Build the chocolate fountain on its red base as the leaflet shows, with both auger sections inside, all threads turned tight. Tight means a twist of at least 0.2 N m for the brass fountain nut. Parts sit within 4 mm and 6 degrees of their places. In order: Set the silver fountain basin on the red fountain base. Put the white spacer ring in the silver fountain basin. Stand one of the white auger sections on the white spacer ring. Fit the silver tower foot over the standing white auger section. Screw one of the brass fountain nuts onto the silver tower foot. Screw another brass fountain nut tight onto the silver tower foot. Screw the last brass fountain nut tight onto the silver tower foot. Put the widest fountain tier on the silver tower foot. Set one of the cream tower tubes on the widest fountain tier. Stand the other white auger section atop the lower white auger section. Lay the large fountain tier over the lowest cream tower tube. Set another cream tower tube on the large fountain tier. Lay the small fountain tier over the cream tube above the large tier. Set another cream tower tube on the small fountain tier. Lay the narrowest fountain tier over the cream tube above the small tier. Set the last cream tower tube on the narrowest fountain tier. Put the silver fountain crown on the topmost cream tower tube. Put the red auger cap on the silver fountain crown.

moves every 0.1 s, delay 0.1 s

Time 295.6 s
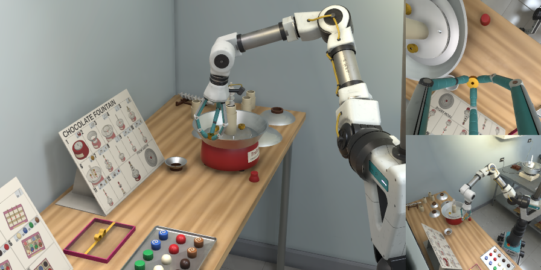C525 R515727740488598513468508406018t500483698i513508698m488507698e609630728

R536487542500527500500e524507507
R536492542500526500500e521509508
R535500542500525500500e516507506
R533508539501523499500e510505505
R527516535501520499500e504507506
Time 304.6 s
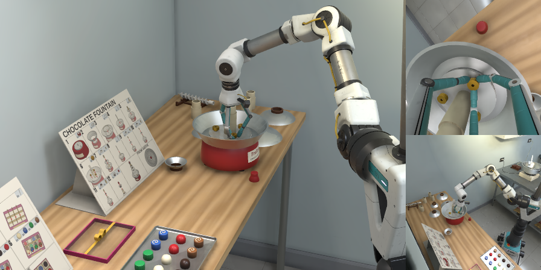C525 R534741768508598519401511489019t500485698i513506698m485510699e606630727

Rt500504499i489499497m509491496
R502498500
R502498500500498500500t500502499i492500498m506493498
R502498500500490500500t500501499i498500499m502498499
R503498500500478500500t500499500i501500500m500501500
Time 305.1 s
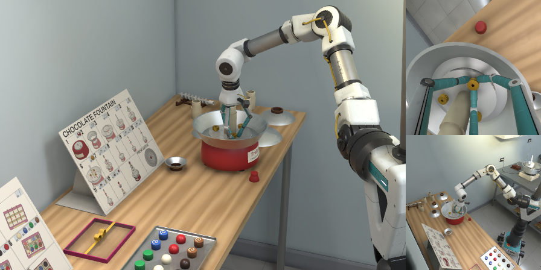C525 R534741768508598519401510490020t500485698i513507698m485510699e606630727

R504498500500458500500t500499500i501500500m499501500
R505498500500440500500t500498500i501500500m499501500
R506498500500427500500t500499500
R506499500500423500500
R504499500501427501500
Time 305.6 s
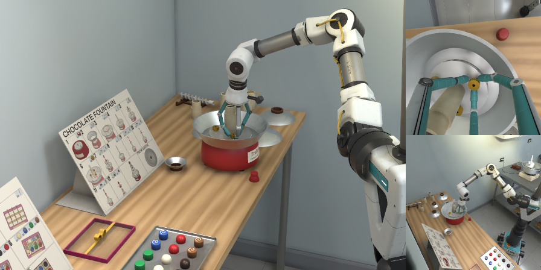C525 R535741769495598519427510432025t500483698i516508699m483512699e617634732

R503499500501439501500t500499501i499501501m499499500
R501499499501472500500i497500500m503497499e515521512
R500498498500508500500t500506498i489495496m511492496
R498498497500542499500t500515495i481489492m521487492
R498498497500564499500t500517494i478487490m524486490
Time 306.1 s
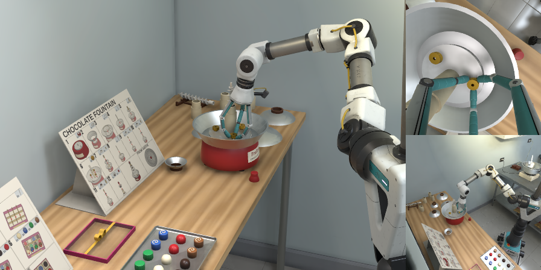C525 R535741769486598515467509406021t500484698i513507698m484510699e629643737

R497498497500575500500t500514495i480489492m521487492
R497498498501579500500t500513496m520487492
R498498499501574500500t500512496i482490493m518486493
R499498500501561500500t500509497i486492495m513489495
R501498500500528500500t500503499i495497498m504496498
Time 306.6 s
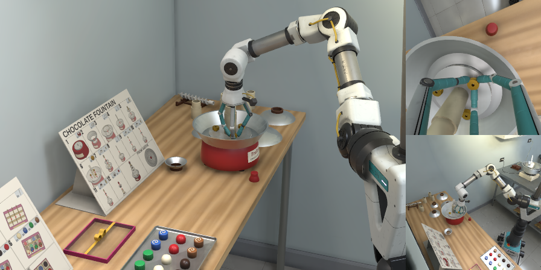C525 R534741769505598519404510472019t500485698i513507698m485511698e611632730

R503498500500492501500t500499500i500500499m500501500
R505498500500458501500t500499500i500501500m499501500e530515516
R506498500500437501500e545523522
R506498500500425500500i499498500e551531526
R505499500501421500500
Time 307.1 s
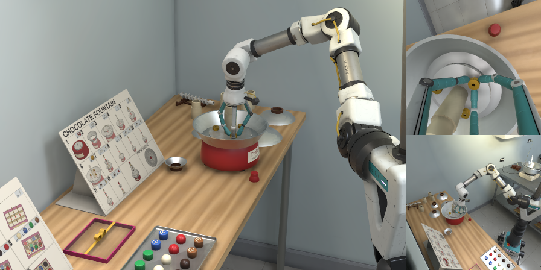C525 R535741769499598519414509449024t500484698i515510699m484512699e613633730

R504499500501426500500i498498499
R503499499501439500500t500498502i502500501m498499501
R502499499501472500500t500499501i497498500m503497500
R500499498500508500500t500507498i489494496m511492496
R499499497500542500500t500516495i479488492m521487492
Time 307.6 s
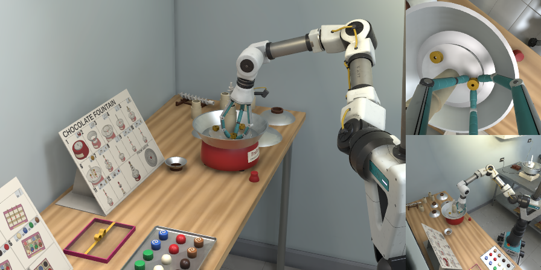C525 R535741769485598514474510404023t500483699i514508699m483510699e629644738

R498498497500564500500t500515495i480489492m521488492
R497498497500575500500t500507498i488495496m513491495e448474483
R496498498500579500500t500506498i489496497m511492496
R497498499500574500500t500504499i490497497m509491497
R498498500501561500500t500503499i492498498m507494498
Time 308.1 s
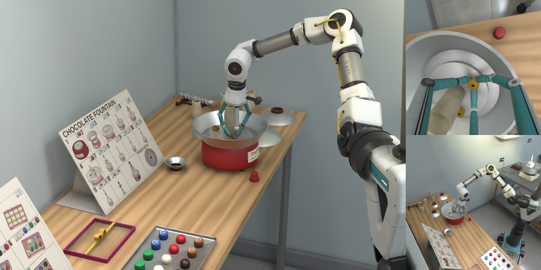C525 R535741769501598519411510455019t500486698i513506698m485510699e616634732

R500498501501528500500t500501500i497499499m502498499
R502498500500492501500t500499500i500500499m499500500
R505498500500458501500i500500499m499501500
R506499500500436501500t500499500i500501500m498501500
R506499500500425500500t500499500e551531525
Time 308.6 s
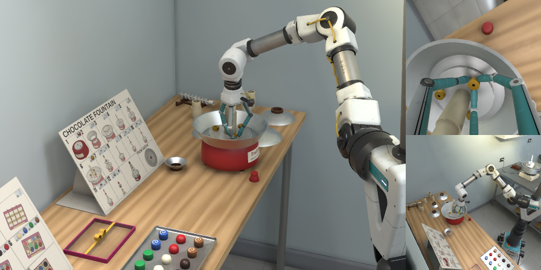C525 R535741769503598519406510467023t500484698i515508698m484511699e610631729

R505499500501421500500i499499500
R504499500501426500500
R503499500501439500500t500499501i499500500m501498500
R501499499501472500500i498500500
R500499498500508500500t500506498i490496497m510493497
